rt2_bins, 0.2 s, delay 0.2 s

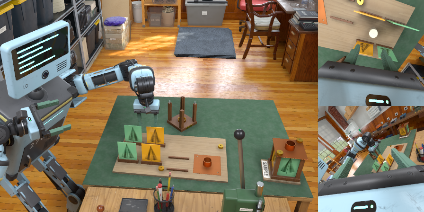R 405 -139 415, 48 87 -7, 81 -47 -35, 110. L 555 216 187, 1 3 -100, -94 -33 -2, 60. Base. Camera 1130 -783 1028, -39 75 -54, 89 45 -2

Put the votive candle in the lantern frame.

0 128 128 128 128 128 128 0 128 127 111 128 128 128 116 128 128 128
